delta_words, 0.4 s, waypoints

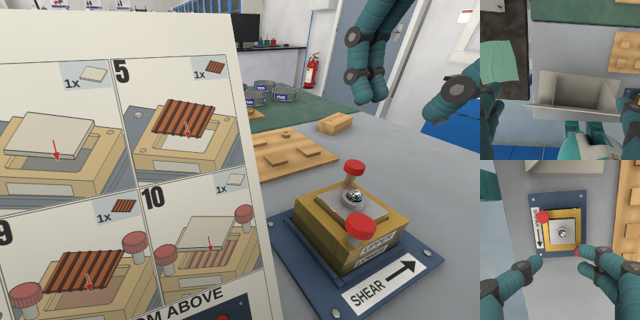R 143 49 182, 1 100 0, -40 0 91, 40, tips 0 -29 145, 12 28 146, -12 28 147. L -353 -169 183, 0 100 0, 91 0 42, 126, tips 0 75 145, 12 -74 147, -12 -74 147. Base. Head -25 33. Camera 256, 0 54 84, 100 0 0

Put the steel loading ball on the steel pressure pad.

R right 0 ccw 1 close 1t500500500i500500500m500500500 L right 0 B500500500
